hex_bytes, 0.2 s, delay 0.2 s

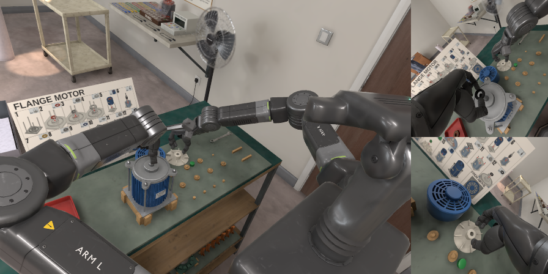R 18 734 820, 0 100 0, -83 0 56, 33, tips 15 23 124, 24 71 125, 6 71 126, -10 40 66, -21 39 60. L -62 568 587, 10 99 3, 27 0 -96, 12, tips 18 -28 106, 18 -65 109, 6 -45 63, -10 -43 56, -22 -42 51. Base. Camera 1664, 11 62 77, 99 -17 0

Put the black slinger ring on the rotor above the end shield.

800800800800800800A908008008008008008008008008008008008008008008007ED802834800800800FFF800800800800800800800800800800800800800800800800800800
